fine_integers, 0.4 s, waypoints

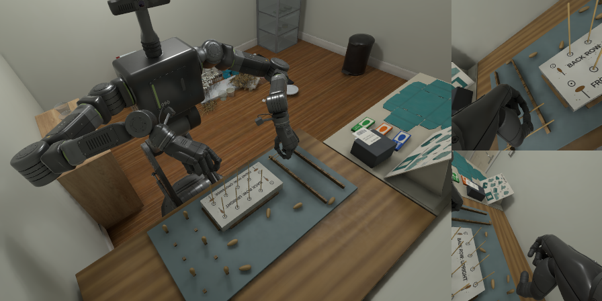R 490 -120 297, 33 5 -94, 74 61 29, 19, tips 16 23 106, 17 70 107, 6 44 74, -10 40 66, -21 39 59. L 430 248 54, -17 -9 -98, -98 3 17, 0, tips 18 -40 106, 19 -52 108, 7 -43 70, -10 -40 63, -21 -39 56. Base. Camera 929 -308 878, -59 35 -72, 60 80 -10
48956,-11960,29732,12461,25631,2792,1879,1645,2306,10605,1697,7012,10742,618,4359,7436,-1010,4005,6572,-2116,3945,5931,43021,24782,5370,20665,-21029,-810,0,1794,-3972,10581,1930,-5236,10758,666,-4340,7035,-1026,-3986,6299,-2095,-3919,5643,0,0,0

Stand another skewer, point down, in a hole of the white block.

48952,-11952,29734,12465,25632,2794,1952,1646,2259,10588,1622,7021,10740,617,4360,7427,-1014,4009,6548,-2088,3946,5928,44703,23082,9835,18906,-19636,2429,0,1774,-4276,10379,1997,-4893,10569,667,-4344,6628,-1021,-3989,5883,-2100,-3975,5344,5,-4,-1
